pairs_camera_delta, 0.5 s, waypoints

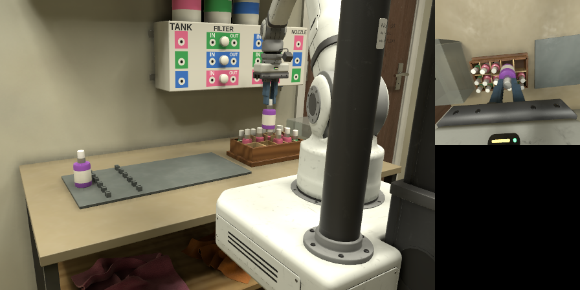R 172 -147 1209, -1 97 26, -86 12 -49, 17. Base. Camera 382, 2 -96 -26

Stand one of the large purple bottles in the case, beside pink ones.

position x=-1 y=+44 z=+14 rotation rx=+0.6 ry=+0.0 rz=+0.0 grip=-17 | base forward=+0 left=+0 turn_left=+0.0
